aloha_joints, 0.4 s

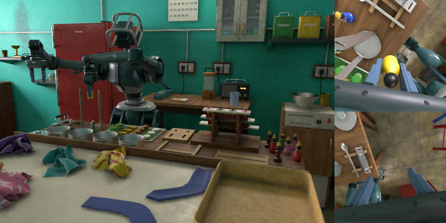R joints 102 66 -78 92 -84 113 -152, 444 -394 271, 0 0 -100, 0 -100 0, 75. L joints 108 1 -95 95 108 -84 22, 356 -85 187, 0 -1 -100, -94 -35 0, 35. Torso joints 328. Base. Camera 1822 944 475, -92 -33 -22, -34 94 1
[1.886, 0.024, -1.653, 1.652, 1.880, -1.468, 0.387, 0.32, 1.787, 1.146, -1.356, 1.598, -1.463, 1.979, -2.654, 0.68, 0.328, 0.000, 0.000, 0.000]

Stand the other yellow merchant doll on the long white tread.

[1.974, 0.222, -1.583, 1.676, 1.970, -1.600, 0.345, 0.00, 1.788, 1.146, -1.356, 1.598, -1.464, 1.979, -2.653, 0.68, 0.328, 0.000, 0.000, 0.000]
